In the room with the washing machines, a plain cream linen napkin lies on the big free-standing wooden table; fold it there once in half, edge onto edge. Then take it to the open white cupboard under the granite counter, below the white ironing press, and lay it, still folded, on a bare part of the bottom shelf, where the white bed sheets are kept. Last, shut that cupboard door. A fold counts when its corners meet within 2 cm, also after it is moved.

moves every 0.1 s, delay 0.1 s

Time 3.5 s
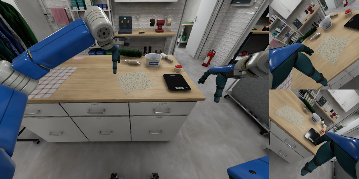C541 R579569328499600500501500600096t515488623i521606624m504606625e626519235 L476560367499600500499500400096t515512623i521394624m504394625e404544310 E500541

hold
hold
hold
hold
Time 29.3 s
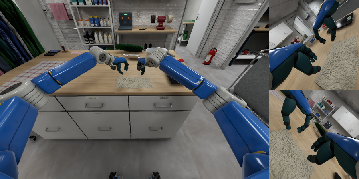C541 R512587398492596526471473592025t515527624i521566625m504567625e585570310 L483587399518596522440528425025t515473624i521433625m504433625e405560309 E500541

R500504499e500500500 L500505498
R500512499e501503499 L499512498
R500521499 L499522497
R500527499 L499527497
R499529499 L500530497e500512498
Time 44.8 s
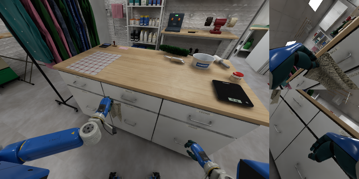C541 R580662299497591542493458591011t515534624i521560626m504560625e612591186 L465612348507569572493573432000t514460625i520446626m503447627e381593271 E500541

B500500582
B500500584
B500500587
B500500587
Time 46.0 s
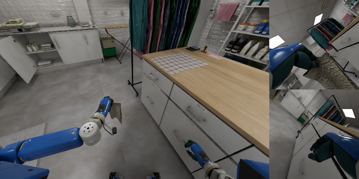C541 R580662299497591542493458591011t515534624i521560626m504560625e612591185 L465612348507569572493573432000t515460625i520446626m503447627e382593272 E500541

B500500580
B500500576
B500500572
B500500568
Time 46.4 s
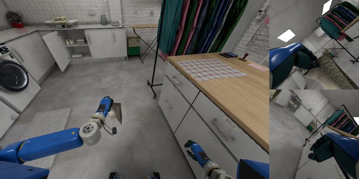C541 R580662299497591542493458591011t515534624i521560626m504560625e612591186 L465612348507569572493573432000t515460625i520446626m503447627e381593271 E500541

B500500564
B500500559
B500500553
B500500548
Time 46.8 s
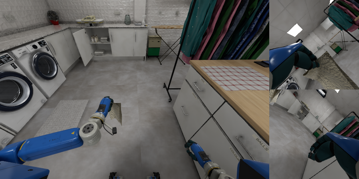C541 R580662299497591542493458591011t515534624i521560626m504560625e612591187 L465612348507569572493573432000t515460625i520446626m503447627e381593270 E500541

B500500542
B500500536
B500500530
B500500523
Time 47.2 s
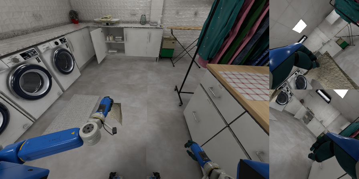C541 R580662299497591542493458591011t515534624i521560626m504560625e613591189 L465612348507569572493573432000t515460625i520446626m503447627e380593268 E500541

B500500517
B500500510
hold
hold
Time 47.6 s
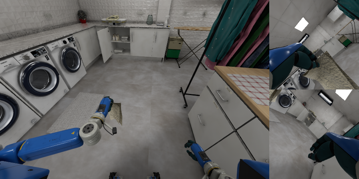C541 R580662299497591542493458591011t515534624i521560626m504560625e613591189 L465612348507569572493573432000t515460625i520446626m503447627e380593268 E500541

hold
hold
hold
hold
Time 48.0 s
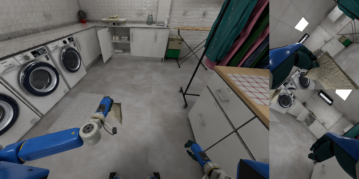C541 R580662299497591542493458591011t515534624i521560626m504560625e613591189 L465612348507569572493573432000t515460625i520446626m503447627e380593268 E500541

hold
hold
hold
hold
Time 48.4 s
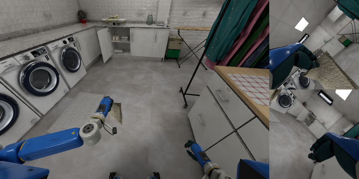C541 R580662299497591542493458591011t515534624i521560626m504560625e613591189 L465612348507569572493573432000t515460625i520446626m503447627e380594268 E500541

hold
hold
hold
hold
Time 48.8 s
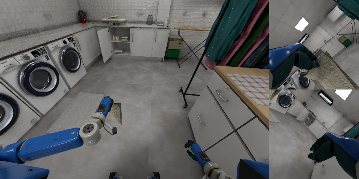C541 R580662299497591542493458591011t515534624i521560626m504560625e613591189 L465612348507569572493573432000t515460625i520446626m503447627e380594268 E500541

hold
hold
hold
hold
B502500500
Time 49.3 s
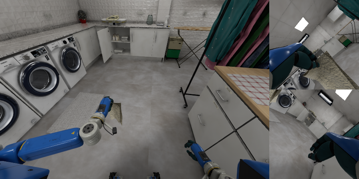C541 R580662299497591542493458591011t515534624i521560626m504560625e613591189 L465612348507569572493573432000t515460625i520446626m503447627e380594268 E500541

B506501500
B511502500
B516503500
B521504499
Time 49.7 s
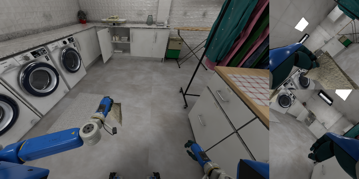C541 R579662299497591542493458590011t515534624i521560626m504560625e612591189 L465612348507568573493573432000t515460625i520446626m503447627e380594269 E500541

B527505499
B531506499
B535507499
B539508499
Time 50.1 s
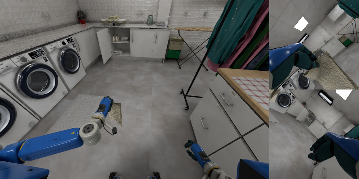C541 R579662299497591542493458591011t515534624i521560626m504560625e612591191 L465612348507569572493573432000t515460625i520446626m503447627e380594270 E500541

B544508498
B548509498
B552510498
B555510498
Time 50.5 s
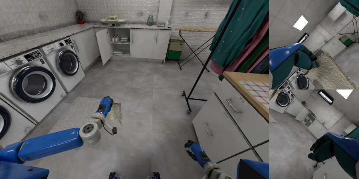C541 R579662299497591542493458590011t515534624i521560626m504560625e613591189 L465612348507568573493573432000t515460625i520446626m503447627e380594269 E500541

B558511498
B562512498
B565512498
B567512498
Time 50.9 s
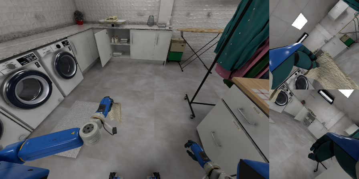C541 R579662299497591542493458590011t515534624i521560626m504560625e612591189 L465612348507568573493573432000t515460625i520446626m503447627e380594269 E500541

B570513497
B572514497
B574514497
B574514498
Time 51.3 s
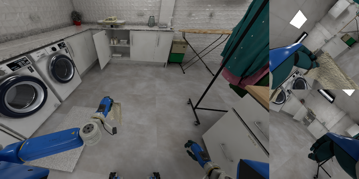C541 R579662299497591542493458591011t515534624i521560626m504560625e612591192 L465612348507569572493573432000t515460625i520446626m503447627e379593272 E500541

B576514497
B577514497
B577514497
B577515498
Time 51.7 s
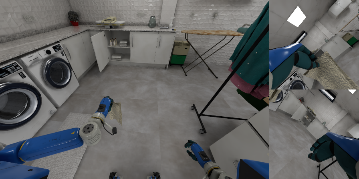C541 R580662299497591542493458591011t515534624i521560626m504560625e613591189 L465612348507569572493573432000t515460625i520446626m503447627e380593268 E500541

B576515497
B578515497
B575514497
B576514498
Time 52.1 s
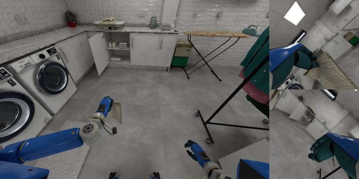C541 R580662299497591542493458591011t515534624i521560626m504560625e612591193 L465612348507569572493573432000t515460625i520446626m503447627e380593272 E500541

B573513498
B572513497
B569513497
B568513498
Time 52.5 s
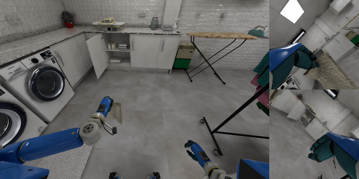C541 R580662299497591542493458591011t515534624i521560626m504560625e612591192 L465613348507569572493573432000t515460625i520446626m503447627e379593272 E500541

B565512498
B561512498
B559511498
B555510498
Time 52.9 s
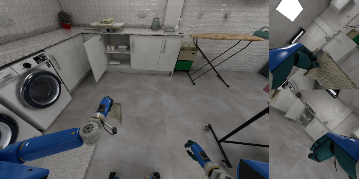C541 R580662299497591542493458591011t515534624i521560626m504560625e613591188 L465613348507569572493573432000t515460625i520446626m503447627e380593268 E500541

B551509498
B547509498
B544509498
B540508498
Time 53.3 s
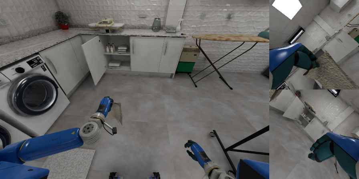C541 R580662299497591542493458591011t515534624i521560626m504560625e613591188 L465613347507569572493573432000t515460625i520446626m503447627e380593268 E500541

B535507499
B530505499
B526505499
B521504499
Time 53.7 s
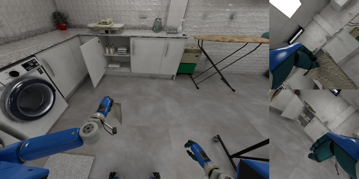C541 R580662299497591542493458591011t515534624i521560626m504560625e613591190 L465613348507569572493573432000t515460625i520446626m503447627e380593269 E500541

B516503500
B511502500
B506501500
B503501500
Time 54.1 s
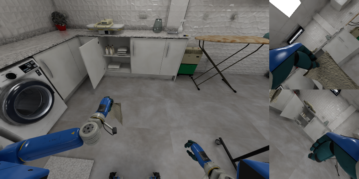C541 R580662299497591542493458591011t515534624i521560626m504560625e613591188 L465613347507569572493573432000t515460625i520446626m503447627e380593268 E500541

B504501500
B508502499
B513502499
B519503499
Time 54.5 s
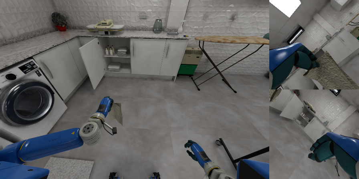C541 R579662299497591542493458590011t515534624i521560626m504560625e612591189 L465612348507568573493573432000t515460625i520446626m503447627e380594269 E500541

B524505500
B528506499
B533507499
B537507499
